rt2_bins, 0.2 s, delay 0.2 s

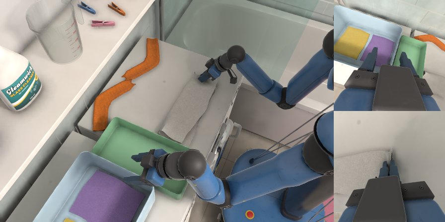R 526 -183 873, 53 7 -84, -7 -99 -13, 8. L 570 412 1106, 77 11 -63, 11 -99 -3, 63. Base. Camera 342 693 1995, 20 -49 -85, -93 -38 0

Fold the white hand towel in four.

0 128 128 130 128 127 128 244 128 128 128 128 128 128 83 128 128 128
